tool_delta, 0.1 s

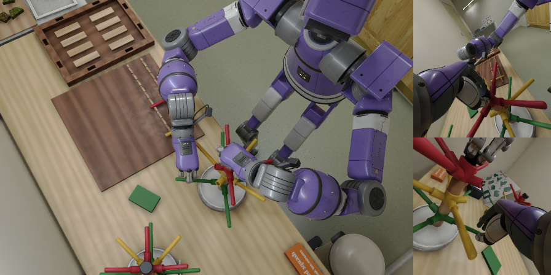R 19 1124 372, -2 98 -18, 17 -18 -97, 14, tips 15 32 124, 23 61 125, 6 61 125, -11 42 60. L 132 1005 365, -10 99 14, 69 17 -71, 23, tips 16 -27 124, 24 -64 125, 6 -65 125, -11 -43 56. Base. Camera 1266, 6 92 40, 100 -6 0

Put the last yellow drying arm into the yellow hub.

R476459486503506489501t500500500i500501500m500500500r501499505 L498500505500500500485t501473491i498513496m500513495r500500500 B500500500
